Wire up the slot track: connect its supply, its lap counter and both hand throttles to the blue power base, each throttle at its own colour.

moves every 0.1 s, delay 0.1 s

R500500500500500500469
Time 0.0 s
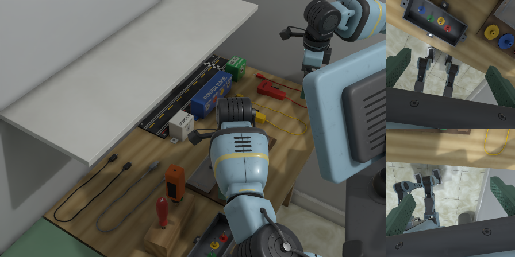C544 R582687490500600501527499596110e653654512 L523705417501600499526500596110e533666342

R499503504
R496508510500501501460
R492517520500502501460
R488526531501502502466
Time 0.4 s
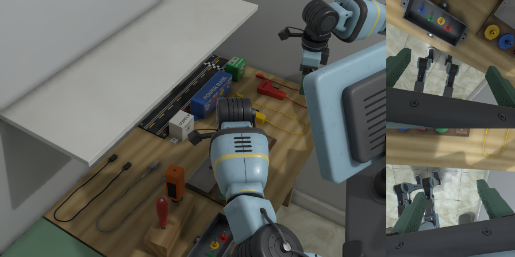C544 R581689493499600501528500596067e653655513 L523705417501600499526500596110e533666342

R485533538501503503500
R485537540501503503500
R485539539501503502500
R485539539501503502500
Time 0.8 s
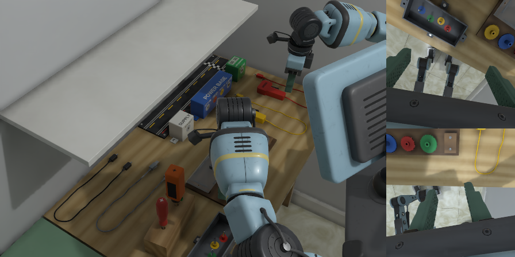C544 R574704509495600502532500595040e652665520 L523705417501600499526500596110e533666342

R485539539501503503500
R485540539502503503500
R485540539502503503500
R485540539501503503500
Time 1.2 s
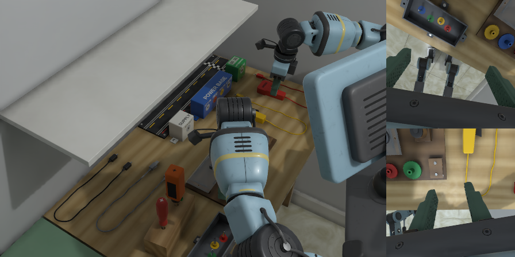C544 R568721526492600503536500593040e649674524 L523705417501600499526500596110e533666342

R485539539501503503500
R486539540502503502500
R485534542502503503500
R483528545502504503500
